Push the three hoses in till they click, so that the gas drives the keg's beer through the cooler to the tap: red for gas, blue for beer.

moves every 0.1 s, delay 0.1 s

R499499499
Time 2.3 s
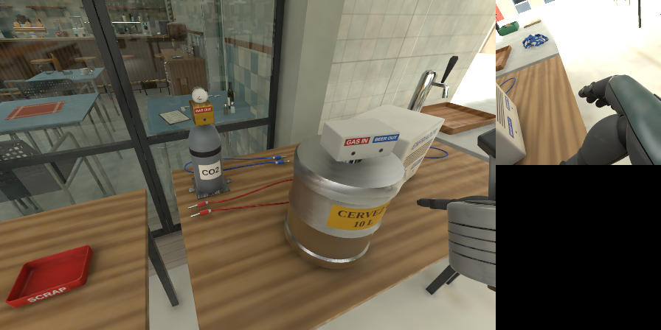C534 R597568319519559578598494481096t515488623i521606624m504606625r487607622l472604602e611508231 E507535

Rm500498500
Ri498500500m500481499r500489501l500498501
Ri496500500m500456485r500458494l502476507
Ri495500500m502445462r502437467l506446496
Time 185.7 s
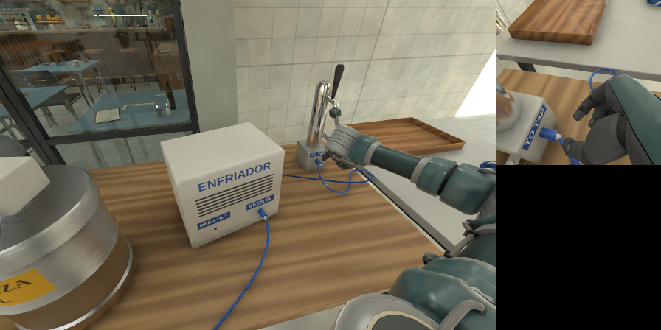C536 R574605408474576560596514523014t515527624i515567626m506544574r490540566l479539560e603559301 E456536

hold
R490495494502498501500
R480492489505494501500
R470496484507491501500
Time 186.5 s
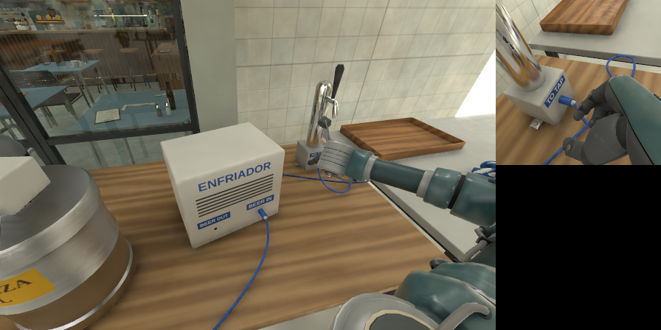C536 R557605400462567564590513541014t515527624i515567626m506544574r490540566l479539560e606558297 E456536

R495501497
hold
hold
B497498503
B489491511
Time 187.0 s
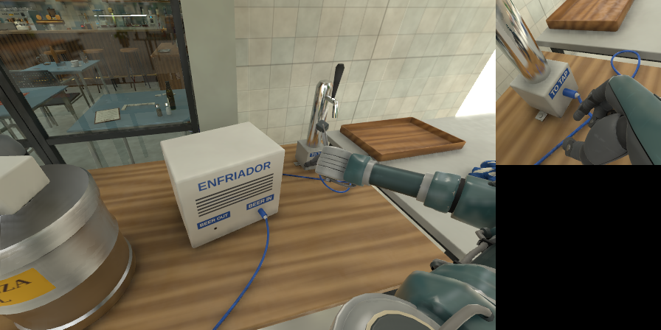C536 R556605399461566564590513542014t515527624i515567626m506544574r490540566l479539560e606558296 E456536

B478480522
B467470532
B459463539
B455460542
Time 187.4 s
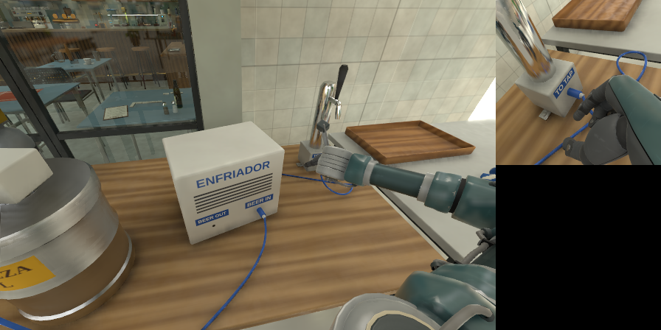C536 R557605399461566564590513542014t515527624i515567626m506544574r490540566l479539560e609558297 E456536

B456460543
B461464539
B468471532
B478480522
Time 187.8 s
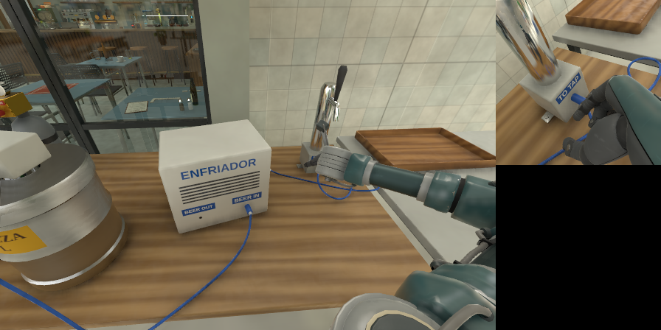C536 R556605399460566564590513542014t515527624i515567626m506544574r490540566l479539560e605558297 E456536

B490491510
hold
hold
hold
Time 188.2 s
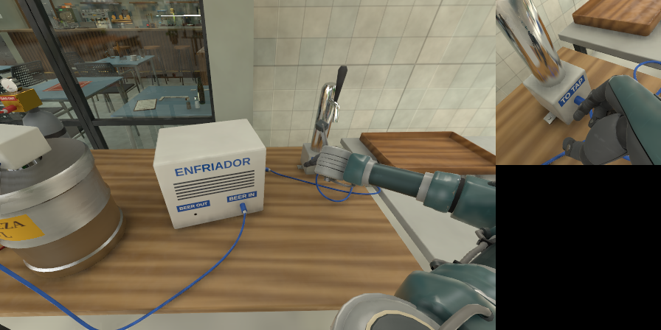C536 R555605399461566564590512542014t515527624i515567626m506544574r490540566l479539560e605558296 E456536

hold
hold
hold
hold
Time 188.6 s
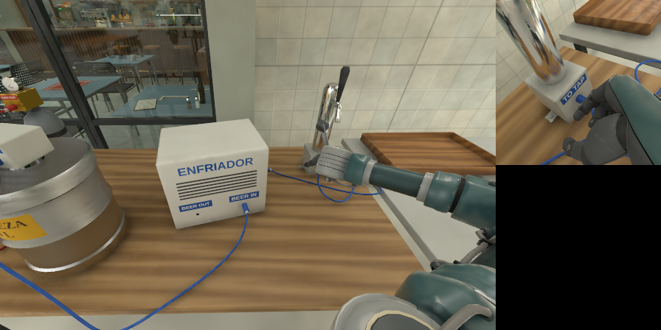C536 R556605399461566564590513542014t515527624i515567626m506544574r490540566l479539560e606558296 E456536

hold
R499499498501497499500
R498498498502493497500
R496498498502488496500
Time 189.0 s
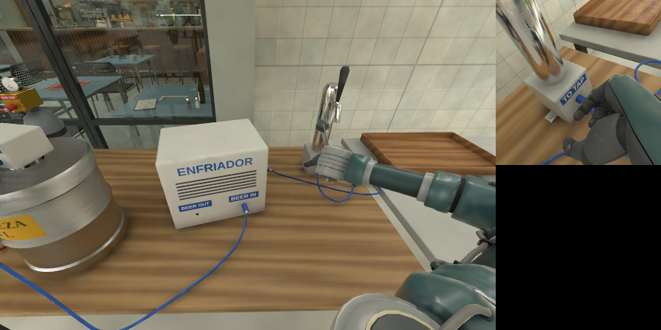C536 R556605399460566564589512544014t515527624i515567626m506544574r490540566l479539560e606558296 E456536

R492498500502485496500
R487498503502484495500
R482498506502483495500
R475499511501482495500
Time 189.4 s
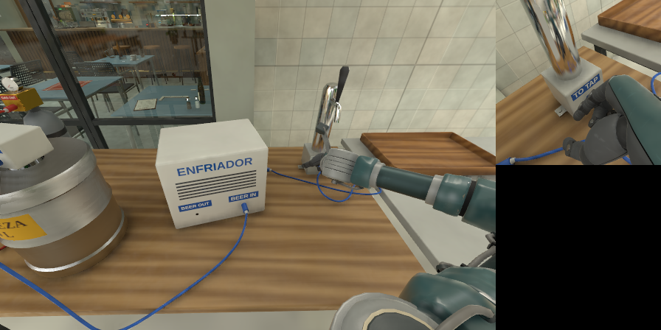C536 R551605400451567556578504563014t515527624i515567626m506544574r490540566l479539560e607557294 E456536

R471499516501482495500
R465500521500482495500
R462501524499483496500
R460501528499483496500
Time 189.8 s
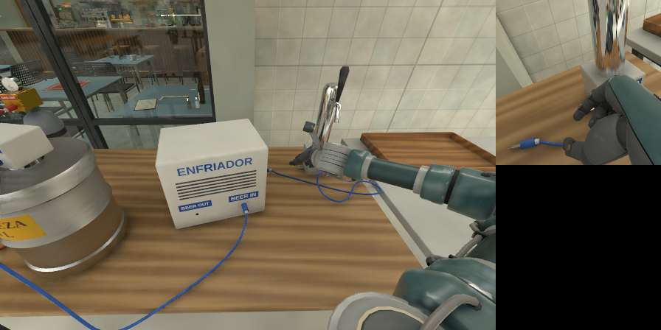C536 R538605406443571542559499581014t515527624i515567626m506544574r490540566l479539560e601556304 E456536

R460502531499482497500
R461503532499482497500
R464503531499482498500
R468504529499483499500
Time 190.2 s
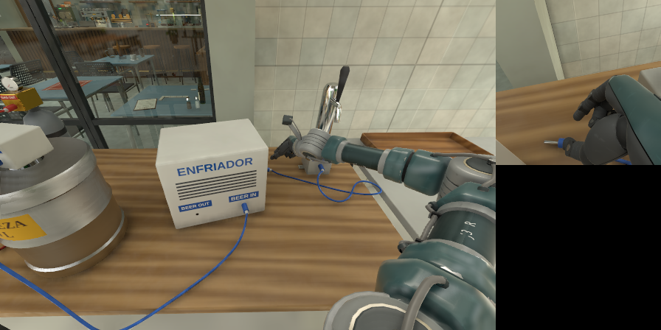C536 R524606417438574527539499592014t515527624i515567626m506544574r490540566l479539560e593557315 E456536

R473505527500484499500
R477506523500485499500
R480507518501486500500
R485509511501489501500e477507516
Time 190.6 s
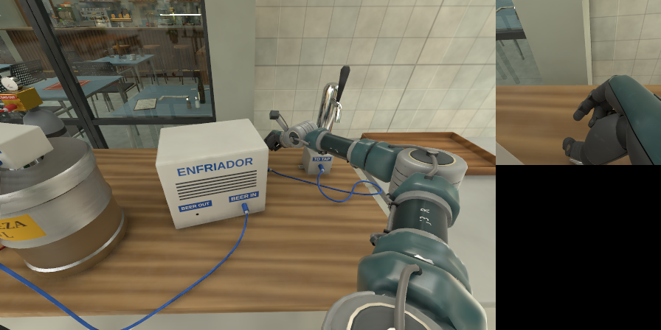C536 R510610429434575508513501599014t515527624i515567626m506544574r490540566l479539560e577562329 E456536

R489509506501493501500e482504512
R494505501
R498502498500499500500
hold
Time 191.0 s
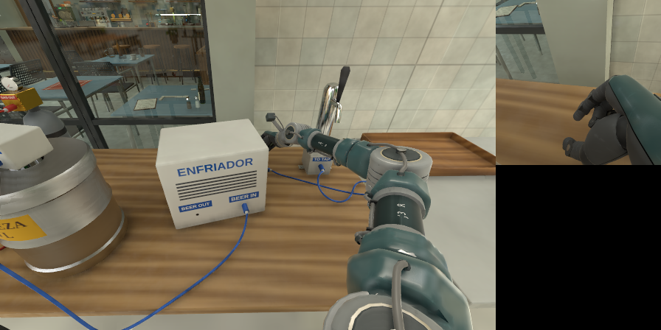C536 R506613432432574503505500600014t515527624i515567626m506544574r490540566l479539560e573564331 E456536

hold
R499499498
hold
R499498497
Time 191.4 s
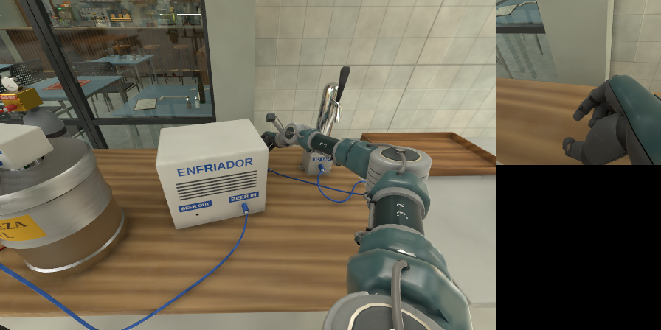C536 R506613432432574503504500600014t515527624i515567626m506544574r490540566l479539560e573564332 E456536

hold
hold
hold
R506493489501502498500
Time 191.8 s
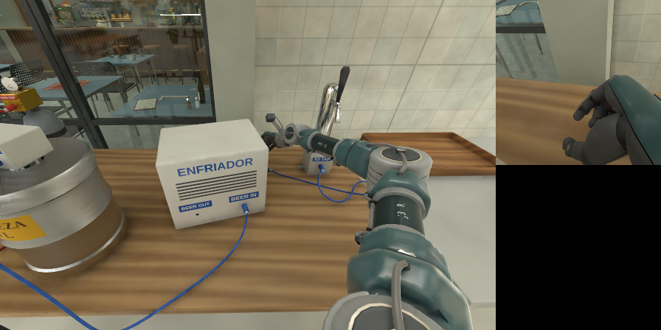C536 R506613432432574503504500600014t515527624i515567626m506544574r490540566l479539560e573563331 E456536

R513487479501504496500
R519481469501506494500
R522481465501508493500
R522483465500508494500
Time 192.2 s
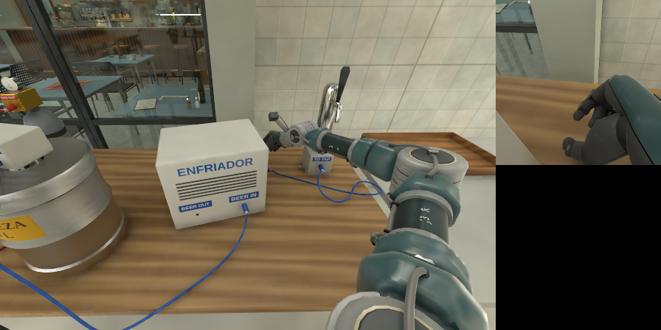C536 R514607421439579510513498599014t515527624i515567626m506544574r490540566l479539560e585559323 E456536

R520488468499507496500
R519500478497506498500
R518511488497506499500
R513518497498504499500
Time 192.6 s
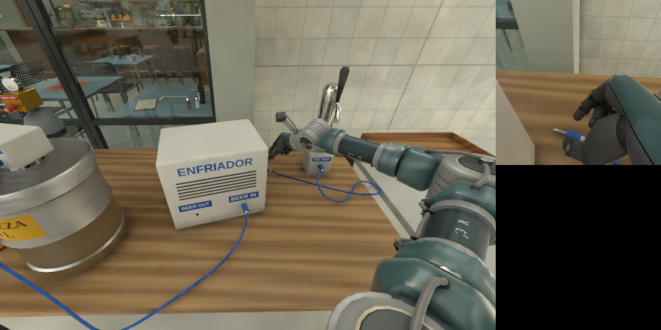C536 R522606413443581513521499598014t515527624i515567626m506544574r490540566l479539560e592558316 E456536

R508518500500502499500
R503511501500501499500
hold
hold
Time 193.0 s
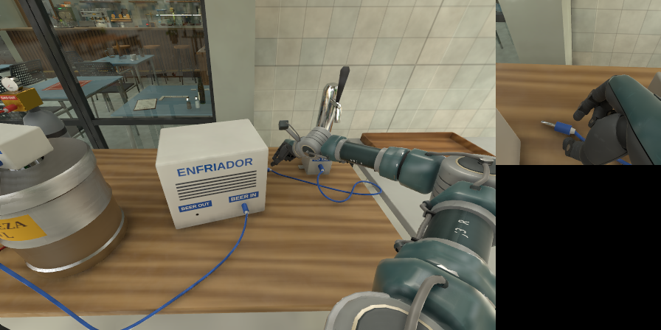C536 R525612413445582514525500597014t515527624i515567626m506544574r490540566l479539560e593558315 E456536

hold
hold
hold
R500499499
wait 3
R498507503
R497514507
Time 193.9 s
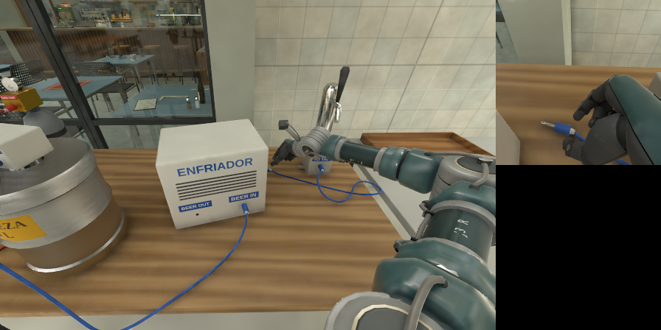C536 R525612414445582514525500597014t515527624i515567626m506544574r490540566l479539560e592558316 E456536

R495521511
R493523512
R493522509
R495518504
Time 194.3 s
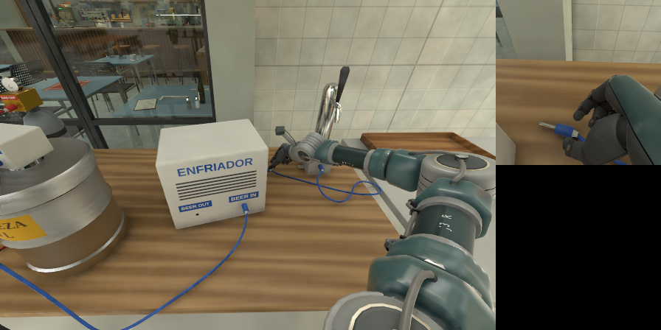C536 R523620418445582514525500597014t515527624i515567626m506544574r490540566l479539560e588559320 E456536

R496513500
R496509499
R497506499
hold
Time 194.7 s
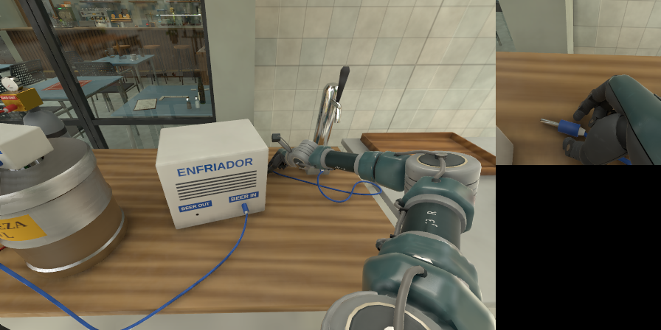C536 R521627420445582514525500597014t515527624i515567626m506544574r490540566l479539560e585561323 E456536

hold
hold
R500500499t500505500i500495500
R500501500
R499502500i500494500
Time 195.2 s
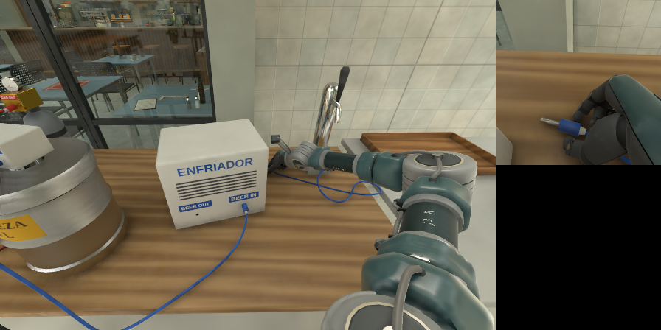C536 R521627420445582514525500597009t516530624i515564626m506544574r490540566l479539560e585561323 E456536

Rt499504500i500494500
Rt499504500i500494500
Rt499500500i500498500
Rt500511497i502489496m500500499r500500499l500500499
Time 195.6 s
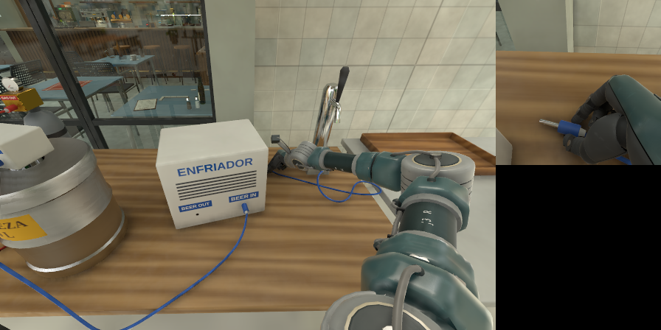C536 R521627421444582514525500597006t516531625i515560626m506544574r490540566l479539560e585561324 E456536

Rt501521492i504479491m500500497r500500497l500500497
Rt502529488i505473487l501500497
R500500498i505475488m500500497r500500497
R503493497t502529488i504474487m500500497r500500497l501501498
